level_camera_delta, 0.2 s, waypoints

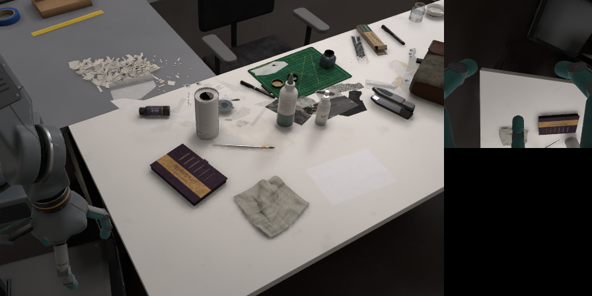R -264 694 421, 0 100 0, -15 0 99, 104, tips 0 -63 147, 51 29 147, -51 29 147. Camera 1683, 0 71 70, 100 0 0

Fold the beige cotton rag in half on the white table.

R549510535500517499482t500508500i490494500m510494500
